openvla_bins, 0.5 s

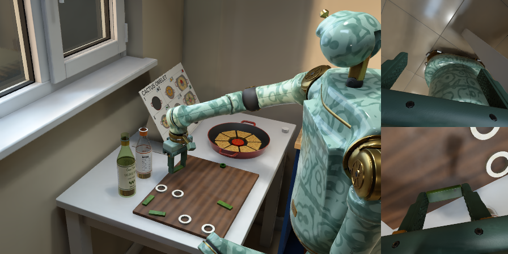R -50 149 1526, -5 88 47, -68 32 -66, 54. L 55 496 1119, -4 89 46, 4 -46 89, 110. Base. Camera 1662, 4 -89 -46

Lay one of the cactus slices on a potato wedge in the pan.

196 87 181 129 107 117 124 128 128 128 128 128 128 255 128 128 128
